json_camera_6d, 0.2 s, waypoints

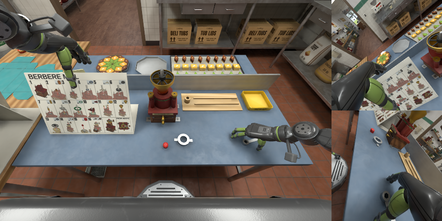R 379 150 630, 0 58 82, -82 -47 33, 96, tips 15 -12 123, 23 106 124, 6 106 125, -10 41 66, -22 40 59. L -274 -124 426, 0 58 81, 0 81 -58, 96, tips 15 12 123, 21 -106 124, 4 -106 125, -13 -107 122, -28 -104 102. Base. Head 0 54. Camera 617, 0 -58 -81
{"right": {"position": [0.379, 0.150, 0.630], "rotation": [-0.572, 0.672, -0.471, -0.820, -0.466, 0.331], "gripper": 0.096, "thumb": [0.015, -0.012, 0.123], "index": [0.023, 0.106, 0.124], "middle": [0.006, 0.106, 0.125], "ring": [-0.010, 0.041, 0.066], "little": [-0.022, 0.040, 0.059]}, "left": {"position": [-0.274, -0.124, 0.426], "rotation": [1.000, 0.000, 0.000, 0.000, 0.812, -0.583], "gripper": 0.096, "thumb": [0.015, 0.012, 0.123], "index": [0.021, -0.106, 0.124], "middle": [0.004, -0.106, 0.125], "ring": [-0.013, -0.107, 0.122], "little": [-0.028, -0.104, 0.102]}, "base": [0.000, 0.000, 0.000], "head": [0.002, 0.949]}

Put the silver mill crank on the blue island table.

{"right": {"position": [0.375, 0.131, 0.608], "rotation": [-0.580, 0.668, -0.467, -0.815, -0.473, 0.335], "gripper": 0.096, "thumb": [0.015, -0.012, 0.123], "index": [0.023, 0.106, 0.124], "middle": [0.006, 0.106, 0.125], "ring": [-0.010, 0.041, 0.066], "little": [-0.021, 0.039, 0.059]}, "left": {"position": [-0.273, -0.124, 0.426], "rotation": [1.000, 0.000, 0.000, 0.000, 0.812, -0.583], "gripper": 0.096, "thumb": [0.015, 0.012, 0.123], "index": [0.021, -0.106, 0.124], "middle": [0.004, -0.106, 0.125], "ring": [-0.013, -0.107, 0.122], "little": [-0.028, -0.104, 0.102]}, "base": [0.000, 0.000, 0.000], "head": [0.002, 0.949]}
